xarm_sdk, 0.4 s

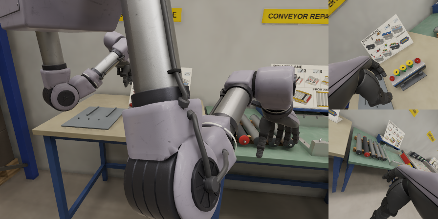R 400 -340 167, 0 0 -100, 100 0 0, 96, tips 15 -12 123, 26 105 124, 5 106 125, -16 106 122, -40 102 103. L 394 333 238, 0 0 -100, -78 -62 0, 42, tips 15 -18 124, 23 -75 126, 5 -75 125, -11 -40 66, -27 -38 59. Base. Camera -161 -480 444, 67 66 -33, 71 -70 2
right.set_servo_cartesian([400.4, -339.9, 166.6, 179.9, -0.2, 90.3])
right.set_gripper_position(850)
right.move_thumb(15.0, -12.1, 123.0)
right.move_index(25.9, 105.5, 124.4)
right.move_middle(5.0, 106.4, 125.3)
right.move_ring(-16.1, 106.2, 121.7)
right.move_little(-39.7, 102.1, 103.2)
left.set_servo_cartesian([393.9, 332.5, 238.3, 179.9, -0.2, -51.4])
left.set_gripper_position(375)
left.move_thumb(15.3, -18.0, 124.4)
left.move_index(23.0, -75.1, 125.5)
left.move_middle(5.0, -75.5, 125.5)
left.move_ring(-11.3, -40.1, 65.7)
left.move_little(-27.1, -38.0, 59.1)
base.move(0.0, 0.0, 0.0)

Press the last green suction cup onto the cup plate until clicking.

finish()
